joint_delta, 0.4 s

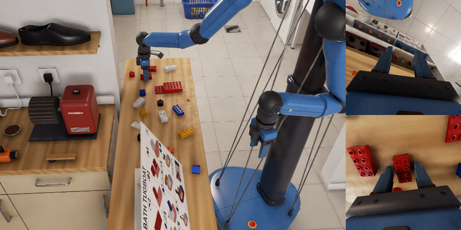R joints 44 30 49 0 -79 -32, 453 -574 19, 0 0 -100, 20 98 0, 50. L joints 0 -31 141 0 -110 0, 235 216 157, 0 0 -100, 0 100 0, 49. Torso joints 832. Base. Camera 791 863 1034, -24 -71 -67, -94 33 0

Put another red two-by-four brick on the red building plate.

R500502495500503503450 B500500500
